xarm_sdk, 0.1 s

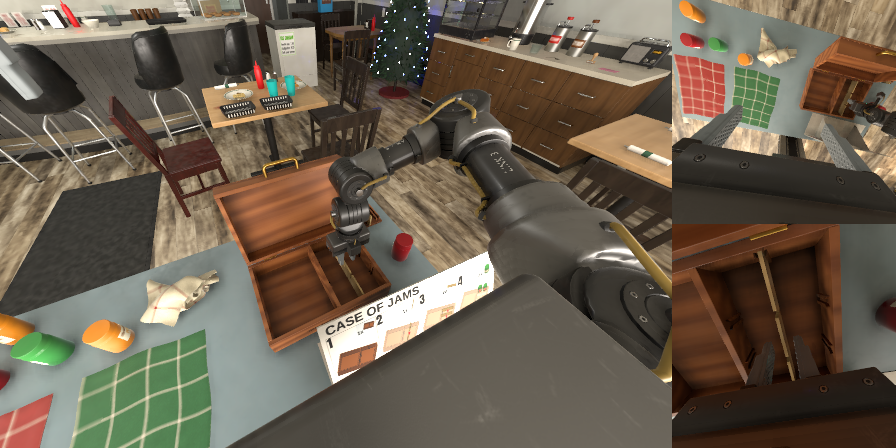R 441 -224 93, 0 0 -100, 1 -100 0, 28. L 488 200 596, 0 0 -100, 0 -100 0, 110. Base. Head -26 49. Camera 121 -34 672, 59 -29 -75, -43 -90 0
right.set_servo_cartesian([440.7, -223.5, 93.4, -179.9, -0.1, 0.7])
right.set_gripper_position(216)
left.set_servo_cartesian([488.2, 200.1, 595.5, 180.0, 0.0, 0.0])
left.set_gripper_position(850)
base.move(0.0, 0.0, 0.0)
head.move(-25.7, 48.7)

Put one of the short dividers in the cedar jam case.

right.set_servo_cartesian([446.1, -247.2, 115.3, -179.9, -0.1, 0.6])
left.set_servo_cartesian([488.2, 199.9, 595.6, 180.0, 0.0, 0.0])
